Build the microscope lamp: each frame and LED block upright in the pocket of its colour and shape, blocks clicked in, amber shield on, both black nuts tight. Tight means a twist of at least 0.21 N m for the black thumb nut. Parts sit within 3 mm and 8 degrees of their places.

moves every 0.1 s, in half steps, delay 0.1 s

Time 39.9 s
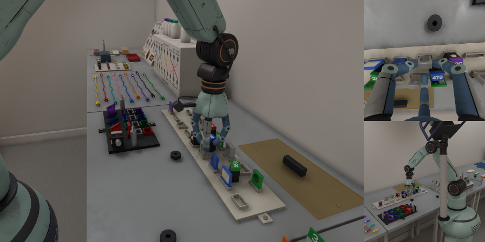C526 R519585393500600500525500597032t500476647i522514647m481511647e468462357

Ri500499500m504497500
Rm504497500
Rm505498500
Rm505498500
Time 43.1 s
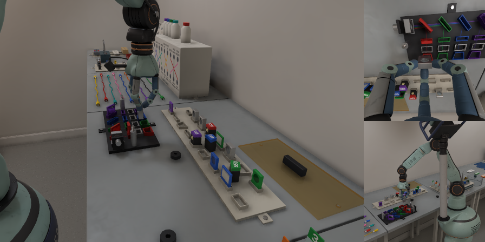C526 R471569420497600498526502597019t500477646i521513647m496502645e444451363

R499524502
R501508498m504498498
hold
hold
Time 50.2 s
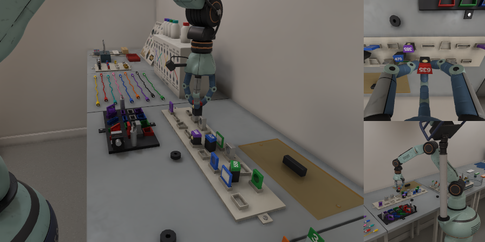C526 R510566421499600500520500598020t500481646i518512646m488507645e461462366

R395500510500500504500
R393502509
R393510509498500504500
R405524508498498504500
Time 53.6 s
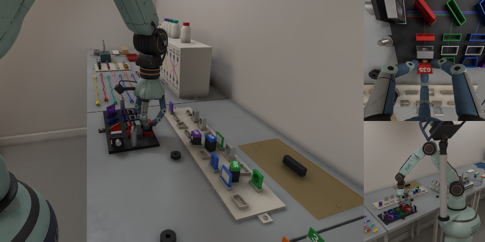C526 R475586423495600498519502598024t500479646i520512646m488508644e451460372

R499492502t500493500i505503500m488506501
R500476500t500495501i503501501m490505502
R502458496
R516442483
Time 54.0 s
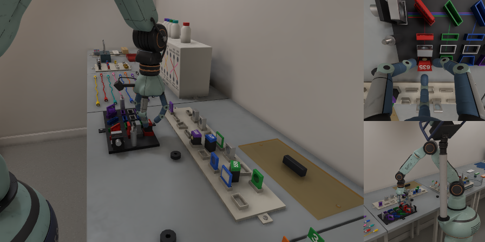C526 R475583423495600499519502598039t500472646i525514646m477513646e450458371

R532440465501500498500
R551458448
R562482435
R566496431499500497500
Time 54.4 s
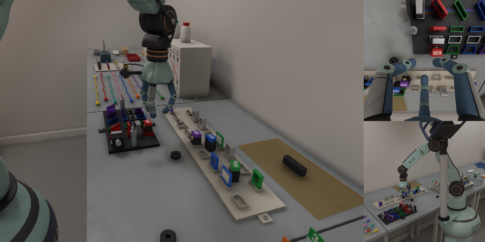C526 R483572415496600499519501598040t500472646i525514647m476514646e449453362

R567500429
R567500429
R567500429499502497500
R567500429
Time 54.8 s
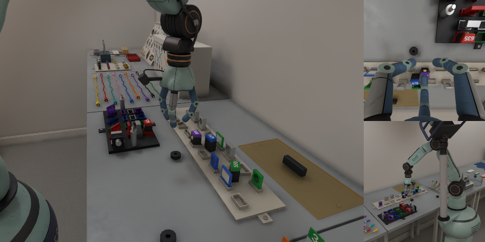C526 R496572402497600500519501598040t500472646i525514647m476514646e453452355

R567502429499500497500
R567504429
R565508433499500497500
R554522445
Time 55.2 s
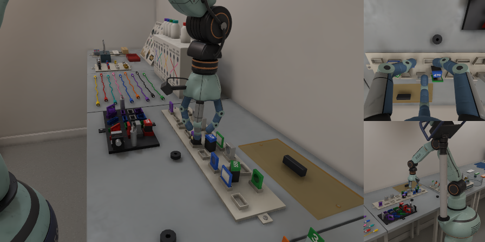C526 R514572385498600500519500598040t500472646i525514647m476514646e458453350

R538536459499500497500
R521532477
R508516493
R500506500
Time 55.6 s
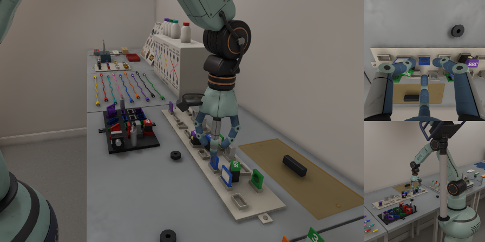C526 R521578377499600500519500598040t500472646i525514647m476514646e465456349

hold
hold
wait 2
R500520500t500505500i495497500m503498500
R500540500
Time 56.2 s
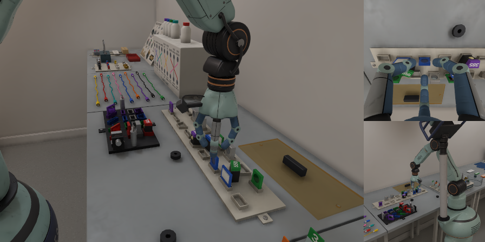C526 R521579377500600500519500598040t500472646i525514647m476514646e465456349

R500538500t500505500i495497499m504498500
R500524500t500505500i495497499m504498500
R498512499t500505500i495497500m504498500
Rt500505500m504498500
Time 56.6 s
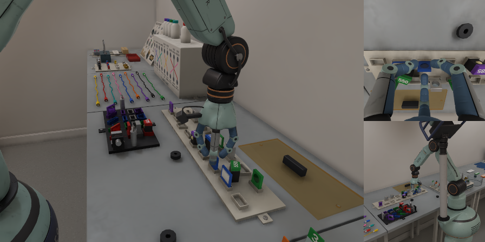C526 R521586377500600500519500598029t500478647i519511646m480512646e469460351

Rt500505500i496498500m504498500
Rt500505500i495497500m504498500
Rt500505500m504497500
Rt500505500i496497500m504497500
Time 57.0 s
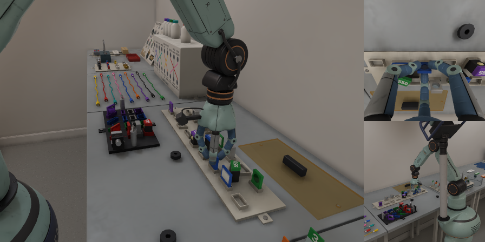C526 R521586377500600500519500598018t500484647i514508647m485509646e469460351

Rt500505500i495497500m504497500
Rt500505500i495497500m504497500
Rt500500499i495497500m499500500
Rt500499499i494497499m500500499
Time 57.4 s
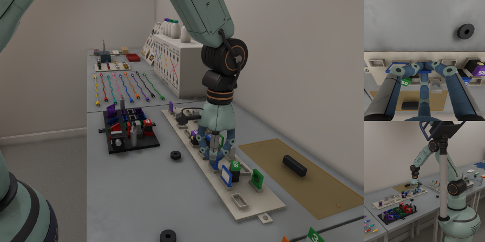C526 R521586377500600500519500598009t500489647i510505647m487508647e469460351

Rt500505498i494497497m507496497
Rt500513494i486493490m517491491
Rt500519490i479489483m525486484
Rt500519489i477488482m526485482
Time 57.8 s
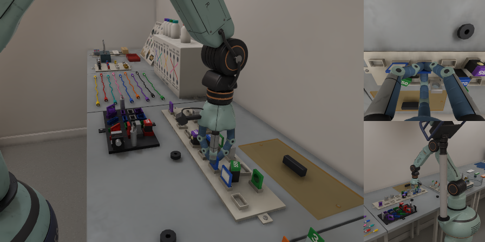C526 R521586377500600500519500598004t500491646i507503647m488507647e469460351

R500496500t500517490
R500476500
R499452502
R493426505
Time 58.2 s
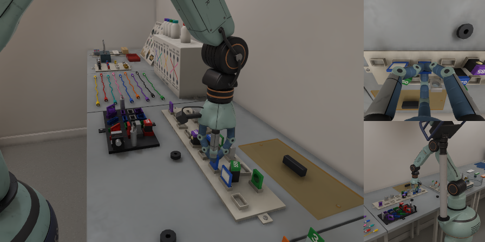C526 R521586377500600500520500598002t500493645i506502646m488507647e468459350

R485414515501502498500
R462434537
R441462559
R430484572500498500500
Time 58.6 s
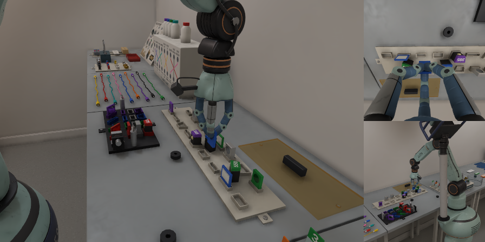C526 R517569381501600500520499598002t500493645i506502646m489507647e458452347

R426494574
R425500573501500498500
R425500573
R427500572
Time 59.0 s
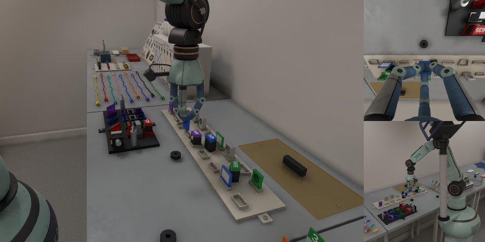C526 R503566395502600500520500598002t500493645i506502646m489507647e450449351

R426500574503500499500
R426500574
R425500573i477490482m524484482
R425500573
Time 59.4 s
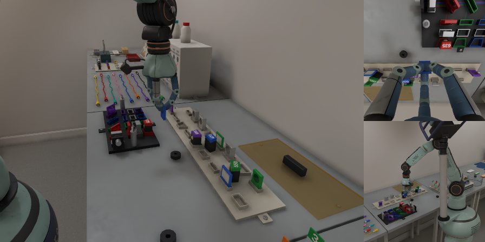C526 R484566412503600501520499598002t500493645i506502646m489507647e445449356

R426500574503500499500
R426500574
R426502574501500498500
R425504573
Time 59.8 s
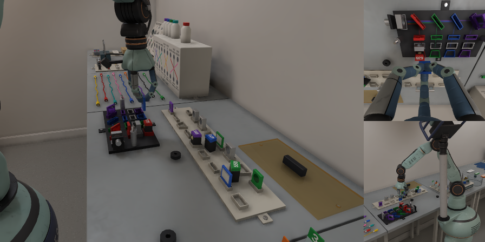C526 R467566428504600501520498598002t500493645i506502645m488507647e441450363

R429510569
R443530556503498499500
R461548538
R481540519
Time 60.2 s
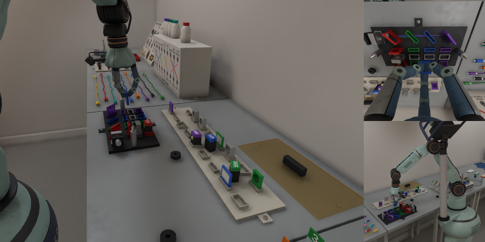C526 R452570442506600501520498598002t500493645i506502645m488507647e436454373

R495522504
R501510498
hold
hold
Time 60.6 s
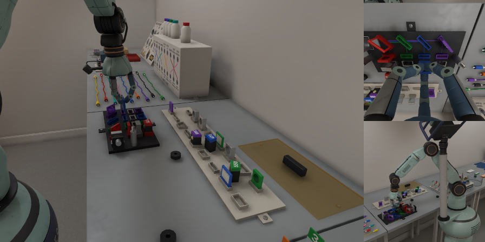C526 R449576445506600502519497598002t500493645i506502645m488507647e436457378

hold
hold
R501514498499502502500
R501528498
R502530501
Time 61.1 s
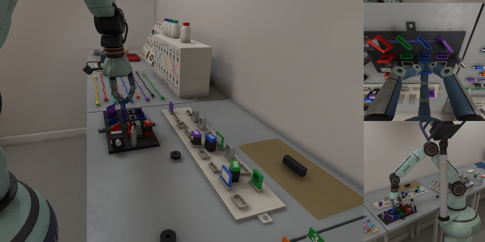C526 R449577444505600502520497598002t500493645i506502645m488507647e436458378

R500526500
R498522499502500501500
R499522497
R501520498
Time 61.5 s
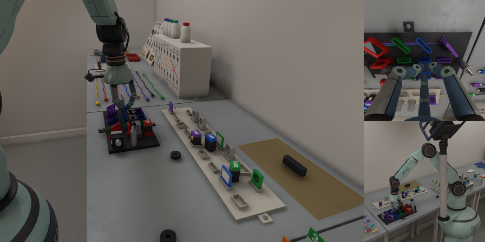C526 R449583445504600502520497598002t500493645i506502645m488507647e437460381

R500516500t500516491i476491482m524484483
R500516500i479489484
R500518500
R500518500
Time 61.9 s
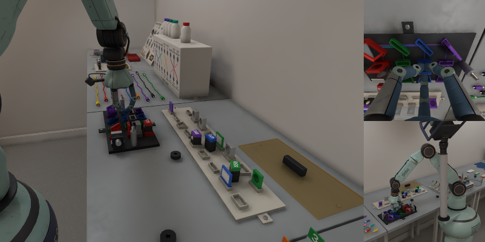C526 R449585444504600502520497598002t500493645i505502645m488507646e438461383

R500518500
hold
Rt500517490m525486483
hold
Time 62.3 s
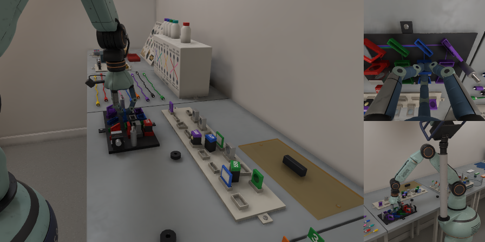C526 R449587445505600503520496598002t500493645i506502645m488507646e438462383

hold
R500506500t500509496i488494493m513492493
R500498500t500499500i500499500m500499500
R500498500t500498500i502501500m498501500
R500498500t500496499i503502499m497502499
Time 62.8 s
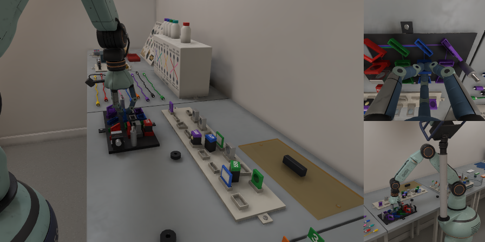C526 R449586445504600502520497598005t500492646i507502646m487508647e438462383

R501496498t500489500i510506500m492504499
R500492500t500487500i510507500m492505499
R500476500t500490501i508506501m496502500
R504456502t500496501m500500501
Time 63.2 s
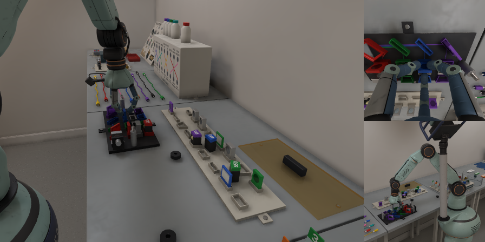C526 R449585444504600502520497598024t500480646i515508646m480512646e438461382

R523442512t500500501
R546442524499500502500m502499500
R569460537498500504500
R584484543
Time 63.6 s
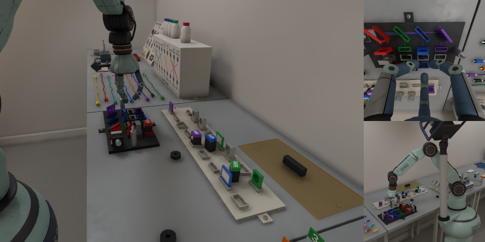C526 R456573448503600502520497598026t500479647i517510646m481511647e438459379

R593498547499500502500
R593502547499500502500
R591504546499500502500
R586508546
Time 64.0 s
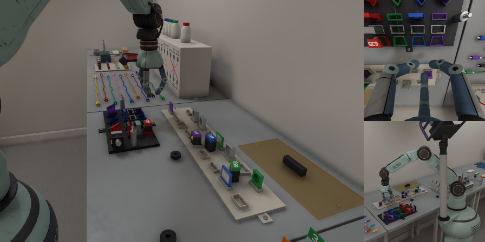C526 R475572459501600500520499598026t500479647i517510646m482511646e447467385

R572522539500500500500
R556536527499500502500
R530532516
R511518506
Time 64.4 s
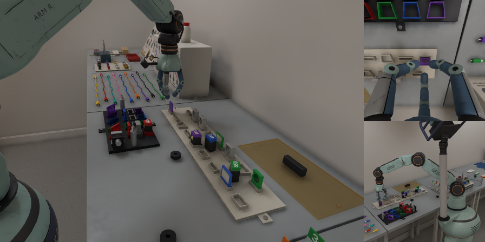C526 R490577466499600499520501598026t500479647i517510646m482511646e455481393

R500506500
hold
hold
hold
hold
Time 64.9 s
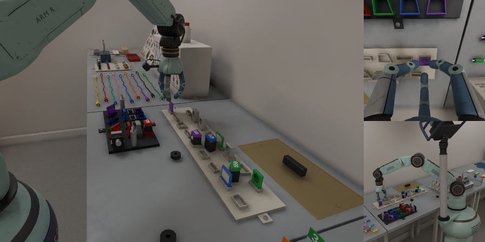C526 R490579467500600500520500598026t500479647i517510646m482511646e456483394

R500520500t500505500i496498500m504498500
R500538500
R500538500t500506500m504498500
R502524501t500505500i496498500m504497500
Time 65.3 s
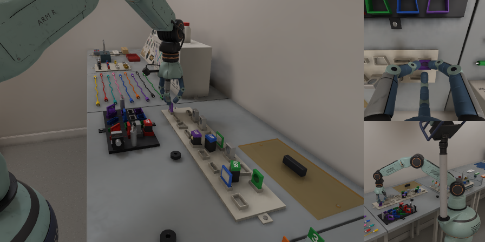C526 R490584467500600500520500598019t500483647i515508646m485509646e456485395

R500514500t500505500i496498500m504497500
Rt500505500i496498500m504497500
Rt500506500i496498500m501500500
Rt500500499i496497500
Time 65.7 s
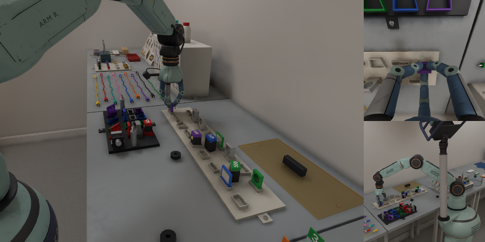C526 R490586467500600500520500598011t500488647i512507647m487507647e457487396

Rt500499499i495497500m500500499
Ri495497499
Ri494497499
Rt500507497i491496494m510495495
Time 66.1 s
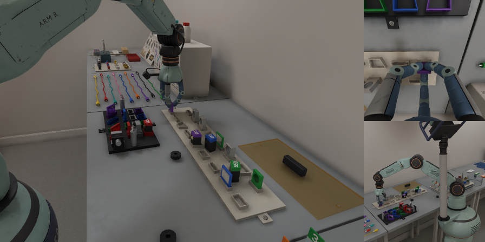C526 R490586467500600500520500598009t500488646i508504647m486508647e457487396

Rt500514493i483491488m519490489
Rt500519489i478488481m525486483
R500496500i478489483
R500478500
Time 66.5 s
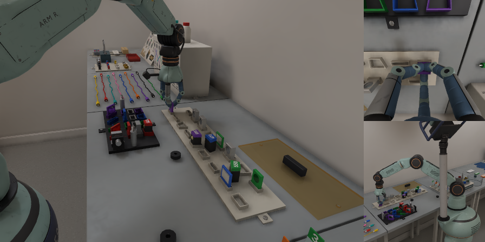C526 R490586467500600500520500598002t500492645i505502645m488506646e457487396

R500456500t500515491i479489484
R496432498
R486418497501500498500
R456430493
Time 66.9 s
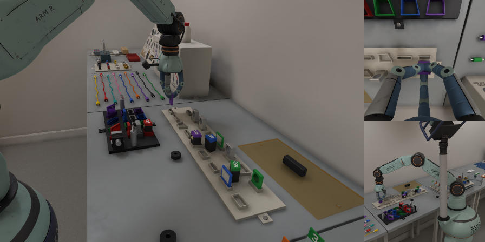C526 R490577467500600500520500598002t500492645i505502645m488506646e455483394

R427452488501500498500
R413478485499500497500
R406492484499500497500
R404498485501500498500
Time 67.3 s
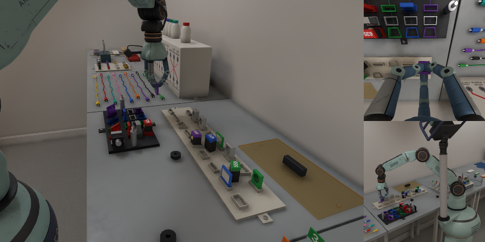C526 R474566463502600501520499598002t500492645i505502645m488506646e447471388

R405500483501500498500
R405506483501500498500
R408514485501500498500
R431532488499498497500
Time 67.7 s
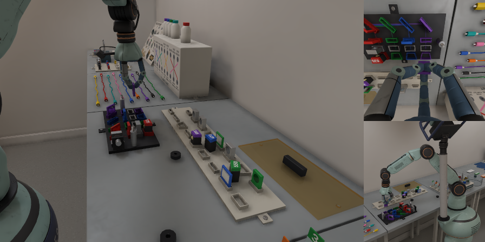C526 R453567459505600502520497598002t500492645i505502645m488506646e438463384

R456548493
R480540496500500500500
R494520499
hold
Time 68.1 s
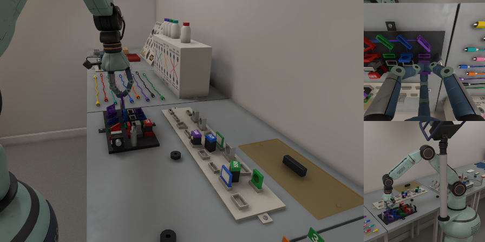C526 R445575458506600502520497598002t500492645i505502645m488506646e434463386

hold
R502500501
hold
hold
hold
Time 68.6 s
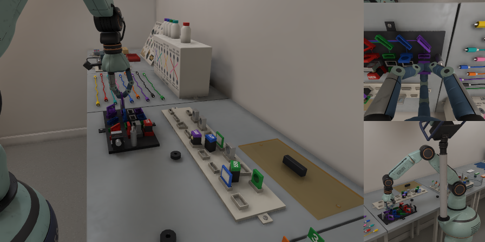C526 R445576458506600502520497598002t500492645i505502645m488506646e434463386

R501516498499498502500
R499530497499496502500
R499532497
R500526500
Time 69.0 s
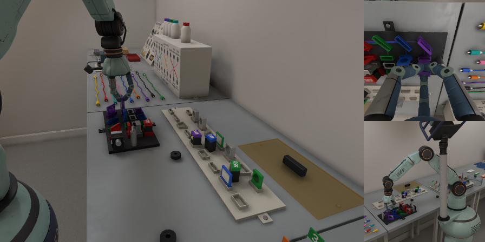C526 R445580458505600501518498598002t500492645i505502645m488506646e434465387

R500524500
R500522500
R500518500
R500516500
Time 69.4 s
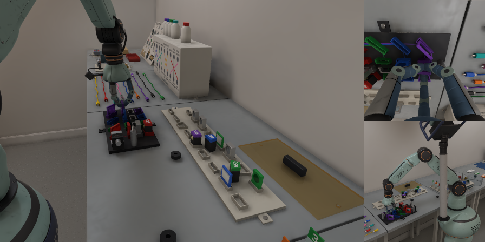C526 R445585458505600501518498598002t500492645i505502645m488506646e435467390

R500516500
R501516498
R501516498
R500516500
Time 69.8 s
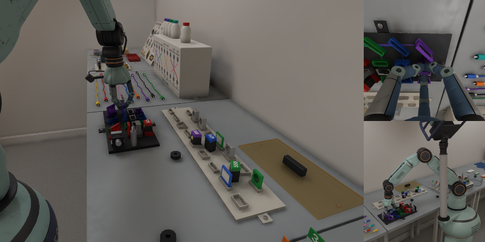C526 R445586458505600502518497598002t500492645i505502645m488506645e435468391

Rm523487485
R499514497
hold
Rm523487485
R501512498
R501506498t500508495i487494490m516491490
R499498497t500496500i501502498m504498498
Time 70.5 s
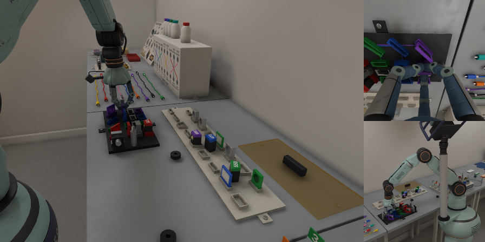C526 R445587458505600502518497598002t500493644i505502645m488506645e435468391

R499496497t500488502i511508501m495503501
Rt500486502i513509502m494504501
R501496498t500487502i513509503m493504501
R500492500t500495501i506504502m496502501
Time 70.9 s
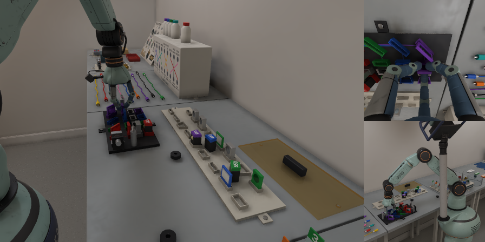C526 R445586457505600501518498598017t500483646i513507645m485509646e435468390

R500474500500502500500t500500501i501501500m499501500
R504454497502508501500t500502500
R521440482502530501500
R540440460499552502500
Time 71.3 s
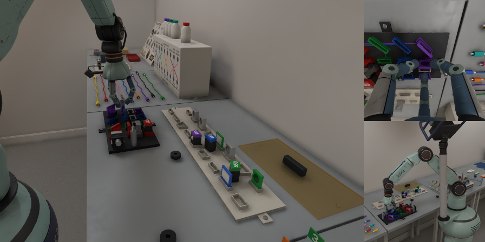C526 R445581457505600502520497598027t500478647i519511647m482511647e435465388

R558460442499562502500
R568484432499564502500
R573496428499564502500
R574500426498564499500
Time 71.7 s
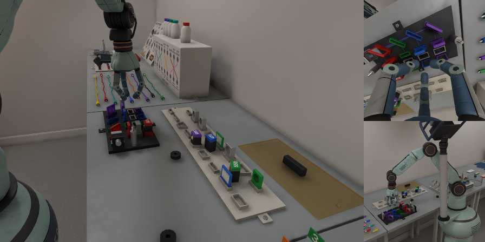C526 R457572446504600500560498580027t500479647i518511646m482511647e439458378

R574502426498562499500
R574500426500564500500
R573500428500564500500
R574500426500564500500
